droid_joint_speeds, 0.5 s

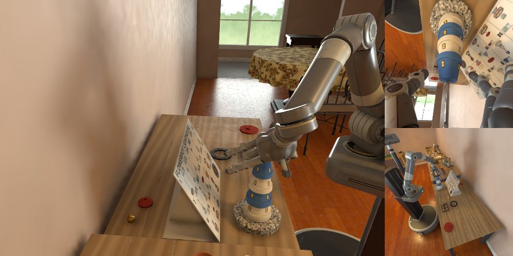R joints -48 25 31 100 -72 104 19, 323 384 252, 37 -46 -81, 77 64 -1, 96, tips 0 -60 176, 30 124 158, 0 59 178, -30 121 161. Torso joints 645. Base. Camera 72 1185 759, 50 -75 -43, -83 -56 1

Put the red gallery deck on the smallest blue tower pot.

[0.01, -0.12, -0.01, -0.07, 0.03, 0.14, -0.18, 0.36, 0.000, 0.000, 0.000, 0.000, 0.000, 0.000, 0.000, 0.000, 0.000, 0.000, 0.006, -0.005, 0.000, 0.000, 0.000, 0.000]
